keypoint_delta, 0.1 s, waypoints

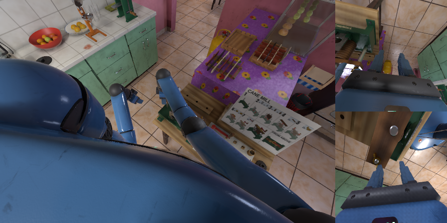R -23 706 451, 0 100 -1, -5 -1 -100, 46. L -199 717 456, 27 90 33, -78 0 63, 41. Base. Camera 1731, 0 89 45, 100 0 0

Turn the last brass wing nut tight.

R504499514499499506498500497 L500501499500498503500499503 B500500500
